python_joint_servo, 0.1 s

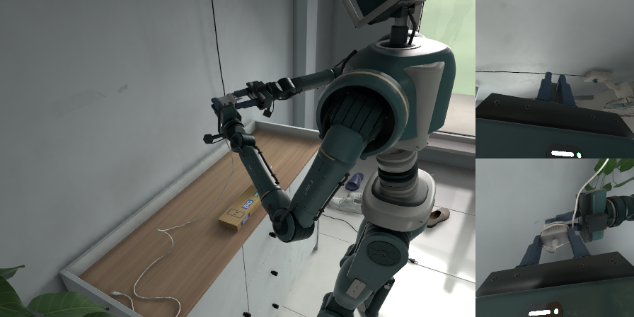R joints 59 48 -73 109 -145 0 -164, 526 -23 393, 52 85 0, -81 50 -29, 50. L joints 19 13 -30 105 -6 -6 -62, 569 31 397, 81 -50 31, -26 17 95, 14. Torso joints 486. Base. Camera -104 895 809, 49 -71 -50, -84 -53 -8
right.servo_j([1.030, 0.835, -1.282, 1.906, -2.524, 0.000, -2.862])
right.gripper.move(0.050)
left.servo_j([0.330, 0.232, -0.519, 1.827, -0.109, -0.112, -1.077])
left.gripper.move(0.014)
torso.move(0.486)
base.move(0.000, 0.000, 0.000)

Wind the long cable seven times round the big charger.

right.servo_j([1.040, 0.835, -1.293, 1.905, -2.521, -0.003, -2.859])
right.gripper.move(0.012)
left.servo_j([0.328, 0.231, -0.519, 1.829, -0.110, -0.113, -1.077])
left.gripper.move(0.025)
